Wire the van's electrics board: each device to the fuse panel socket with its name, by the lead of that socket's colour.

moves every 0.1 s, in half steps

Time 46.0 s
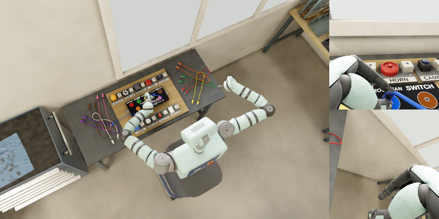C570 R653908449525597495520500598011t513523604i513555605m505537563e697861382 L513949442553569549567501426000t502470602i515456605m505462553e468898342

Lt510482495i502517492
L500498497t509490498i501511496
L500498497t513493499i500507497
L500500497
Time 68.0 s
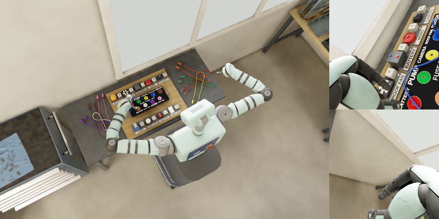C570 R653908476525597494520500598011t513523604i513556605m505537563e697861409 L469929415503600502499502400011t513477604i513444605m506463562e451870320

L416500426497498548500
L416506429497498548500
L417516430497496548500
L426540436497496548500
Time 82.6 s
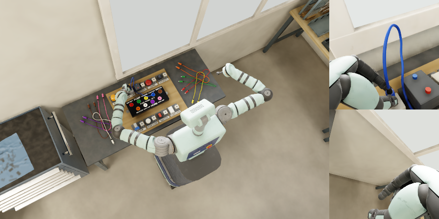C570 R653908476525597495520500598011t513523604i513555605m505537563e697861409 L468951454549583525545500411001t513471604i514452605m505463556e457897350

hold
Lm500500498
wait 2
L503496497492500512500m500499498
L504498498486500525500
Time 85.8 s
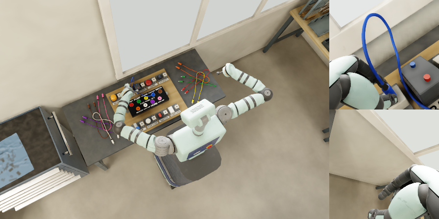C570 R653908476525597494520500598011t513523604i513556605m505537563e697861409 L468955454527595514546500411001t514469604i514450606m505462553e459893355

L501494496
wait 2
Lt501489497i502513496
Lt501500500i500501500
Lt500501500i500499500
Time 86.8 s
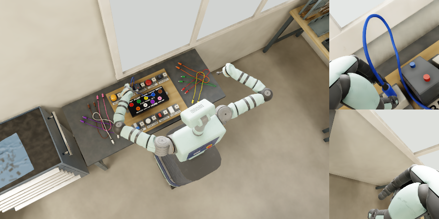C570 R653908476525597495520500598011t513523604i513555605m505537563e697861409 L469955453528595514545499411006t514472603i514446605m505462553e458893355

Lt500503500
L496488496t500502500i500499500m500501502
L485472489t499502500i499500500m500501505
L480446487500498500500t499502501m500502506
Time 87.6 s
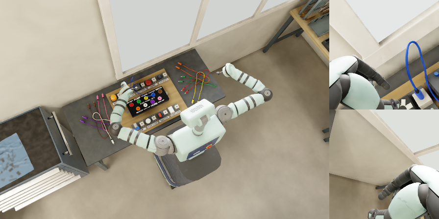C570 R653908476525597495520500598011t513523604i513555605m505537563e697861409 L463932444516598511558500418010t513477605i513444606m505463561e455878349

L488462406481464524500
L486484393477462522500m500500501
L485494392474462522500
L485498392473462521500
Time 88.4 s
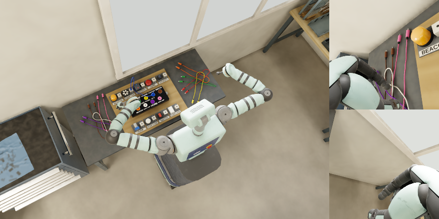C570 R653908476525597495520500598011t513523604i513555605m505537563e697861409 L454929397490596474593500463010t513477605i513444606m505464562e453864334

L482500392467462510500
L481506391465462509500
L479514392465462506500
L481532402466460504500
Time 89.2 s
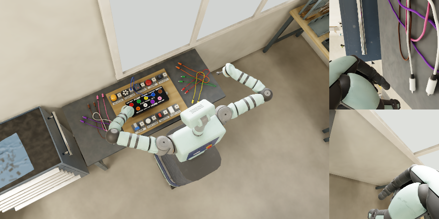C570 R653908476525597495520500598011t513523604i513555605m505537563e697861409 L448948361510574433599500515010t513477605i513444606m505464562e453867336

L498554493491488498500
L501530499
L501510499
hold
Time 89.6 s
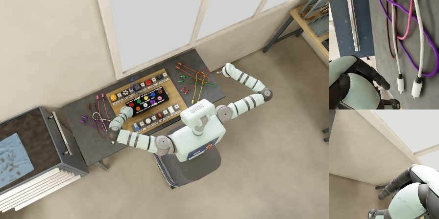C570 R653908476525597495520500598011t513523604i513555605m505537563e697861409 L448954361513572432598500519010t513477605i513444606m505464562e453873340

hold
hold
hold
hold
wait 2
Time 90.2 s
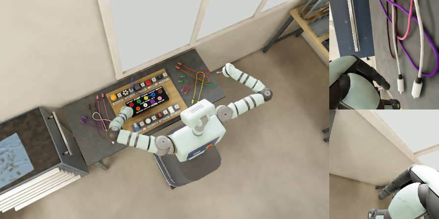C570 R653908476525597495520500598011t513523604i513555605m505537563e697861409 L448954361513572432598500518010t513477605i513444606m505464562e453873340

L500510500497498500500
L500524500496496502500
L500536500494494500500
L501542501494492497500
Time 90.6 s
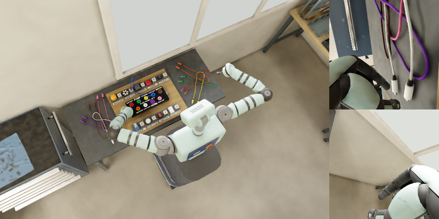C570 R653908476525597495520500598011t513523604i513555605m505537563e697861409 L448959361515570430598500521010t513477605i513444606m505464562e453877344

L501536501
L501524499
L501514499
L501506499
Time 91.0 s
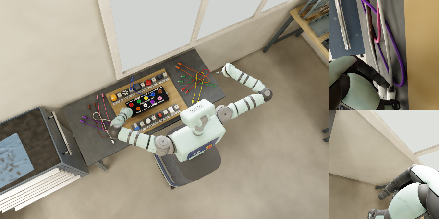C570 R653908476525597495520500598011t513523604i513555605m505537563e697861409 L448965362517569429597500523010t513477605i513444606m505464562e454881346

hold
Lt501501500i500501500
L500500497500500500500
hold
Lt501498500i500504500
Lt501495500i501506500
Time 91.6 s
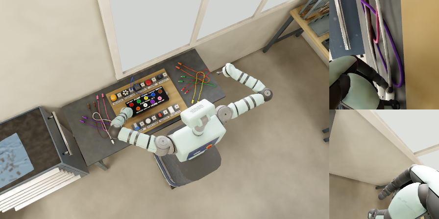C570 R653908476525597495520500598011t513523604i513555605m505537563e697861409 L448966362517569429597500523010t512476604i512444606m505464562e454882347

Li501507500
Lt501495500i501508499
Lt500495500i501509499
Lt500495500i501509499
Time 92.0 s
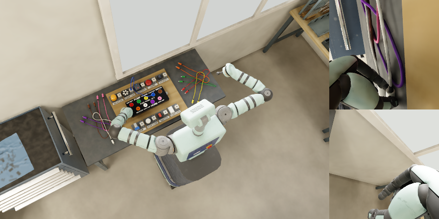C570 R653908476525597495520500598011t513523604i513555605m505537563e697861409 L448965362517569429597501523003t512471605i513448607m505464562e454882347

Lt500499500i501507499
Lt501492497i502513496m500500499
Lt502483493i504521491m500500497
Lt503477490i505526487
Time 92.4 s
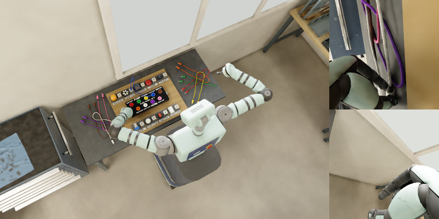C570 R653908476525597495520500598011t513523604i513555605m505537563e697861409 L448965362516569429597501523001t512470604i513450606m505463561e454882347

Lt503479491m500500497
L503494497t503478491i505526488m500500497
L503484497
L500470497t503481492i504522490m500500497
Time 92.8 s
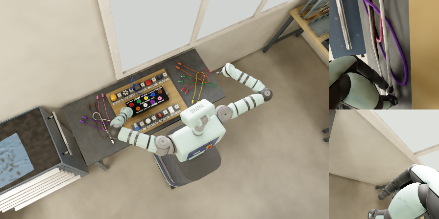C570 R653908476525597494520500598011t513523604i513556605m505537563e697861409 L448963362517569429597500523000t512470604i513451606m505463557e454880346

L500460497t502487495i503515494
L500450497t502489497i502513496m500500497
L501446499t502488496i502514495
L501454499t502485495i501516494m500500498
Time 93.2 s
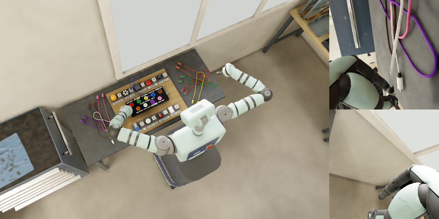C570 R653908476525597495520500598011t513523604i513555605m505537563e697861409 L448953362517569430597500523001t512471605i514451606m505463554e454873344

L499466499t503482493i503518492m500499498
L499482499t502485495i502516494
Lt502489496i499513495
Lt504489496
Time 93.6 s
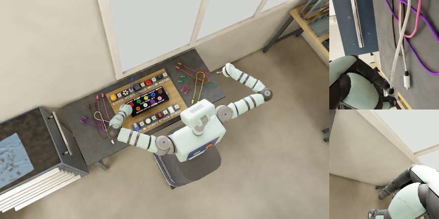C570 R653908476525597495520500598011t513523604i513555605m505537563e697861409 L448950362517569429597500523002t511471604i514451606m505462553e454870343

Lt506488496
Li502512496
hold
L501496499t501487496
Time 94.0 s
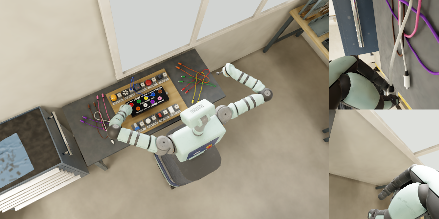C570 R653908476525597495520500598011t513523604i513555605m505537563e697861409 L448950362517569429597500523002t515471605i514451606m505462553e454870343

L501492499
L501476499498506496500
L501454499495516490500
L501428499489528485500
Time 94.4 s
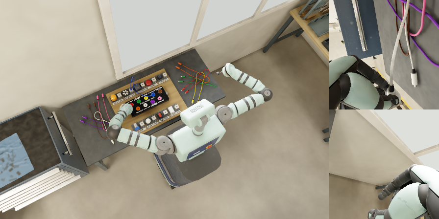C570 R653908476525597495520500598011t513523604i513555605m505537563e697861409 L448943362514566426599496515002t514471605i514450606m505462553e454867341

L500408497485540478500
L497398497482546475500t501486495i502515494
L496398496479548476500t501484494i502517493
L490400493475548477500t502481493i503519492e512452463
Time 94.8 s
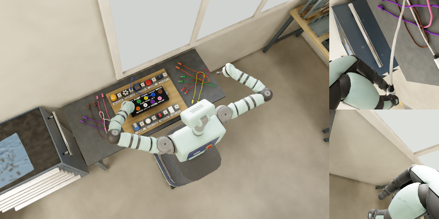C570 R653908476525597495520500598011t513523604i513555605m505537563e697861409 L447921361497554416596478482001t514471604i513451606m505462553e455856331

L487400491474548481500t502479492i504521491e515452460
L485402489472550483500t502477490i505523489e512466451
L482404487472550486500t502477490i505524489e510478444
L479408484474548487500e510486441
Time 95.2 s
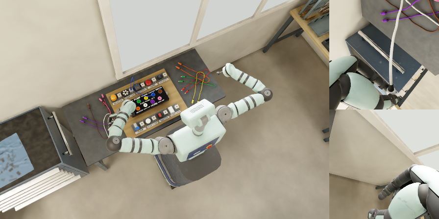C570 R653908476525597494520500598011t513523604i513555605m505537563e697861409 L442899359469538413579460454001t514470604i513451606m505462553e457848320

L479410481473550489500
L479410481470550492500
L476410481470550494500
L476410481471552496500
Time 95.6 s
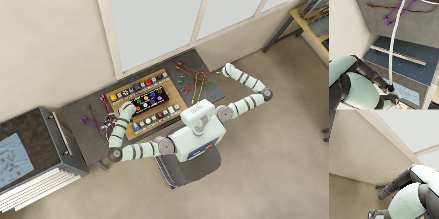C570 R653908476525597494520500598011t513523604i513555605m505537563e697861409 L436879356438524425554444438001t514470604i513451606m505462553e459850305

L478412480472552499500
L478412480473550500500
L478412477473550503500
L475410477472552504500
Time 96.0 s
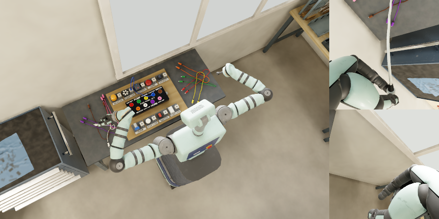C570 R653908476525597495520500598011t513523604i513556605m505537563e697861409 L430860352414511451529431434001t514470604i513451606m505462553e463855292

L475406477475550504500t501477490
L471396479482536502500
L468390479489520503500
L468388482
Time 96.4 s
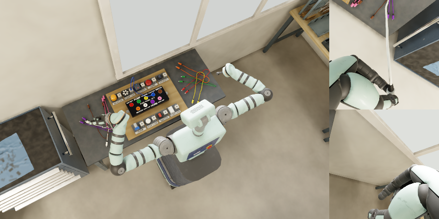C570 R653908476525597495520500598011t513523604i513556605m505537563e697861409 L423837348404506471514424437001t514470604i513451606m505462553e464856288

L467386483
L468386482
L471392482
L475406486
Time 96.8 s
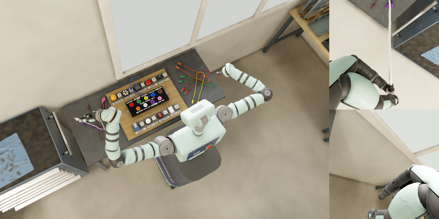C570 R653908476525597495520500598011t513523604i513555605m505537563e697861409 L415813345404506472514424437001t514470604i513451606m505462553e463847298

L481422488e506460538
L487442491
L493460493
L496478496
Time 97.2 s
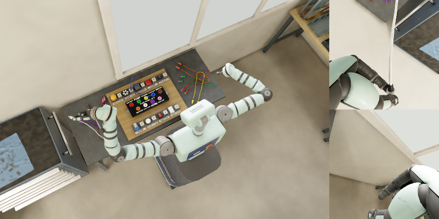C570 R653908476525597495520500598011t513523604i513555605m505537563e697861409 L412802343404505471515424437001t514470604i513451606m505462553e464840304

L499492499499500501500
hold
hold
Lt500477490i505525488
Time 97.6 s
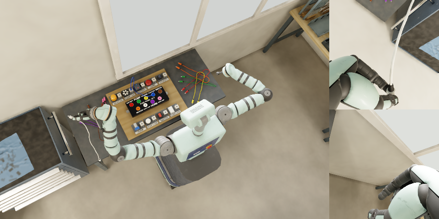C570 R653908476525597495520500598011t513523604i513555605m505537563e697861409 L412802343404505472515423437001t514470604i513451606m505462553e464840305

L503498497
hold
hold
hold
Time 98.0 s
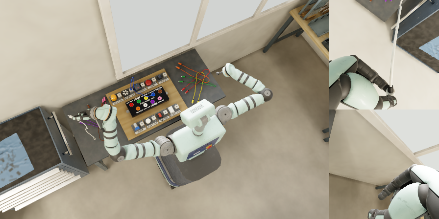C570 R653908476525597495520500598011t513523604i513556605m505537563e697861409 L412802343404505471515423437000t511470604i513451606m505462553e464840305

hold
hold
Lt505478490
hold
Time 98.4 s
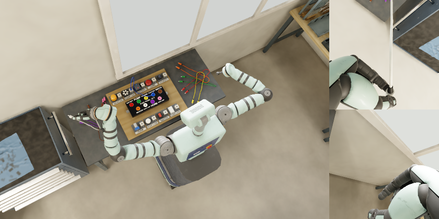C570 R653908476525597495520500598011t513523604i513555605m505537563e697861409 L412802343404505471515423437000t510470604i513451606m505462553e464840305

hold
hold
hold
hold
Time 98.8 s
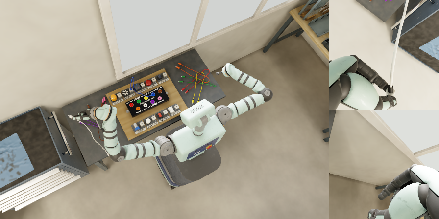C570 R653908476525597495520500598011t513523604i513556605m505537563e697861409 L412802343404505471515423437000t511470604i513451606m505462553e464840305

hold
hold
hold
hold
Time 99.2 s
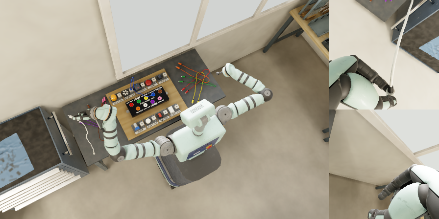C570 R653908476525597495520500598011t513523604i513555605m505537563e697861409 L412802343404505471515423437000t511470604i513451606m505462553e464840305

hold
hold
Lt506478491i505524489
hold
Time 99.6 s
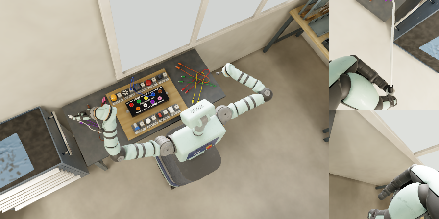C570 R653908476525597495520500598011t513523604i513556605m505537563e697861409 L412802343404505471515423437001t512470604i513451606m505462553e464840305

hold
hold
hold
hold
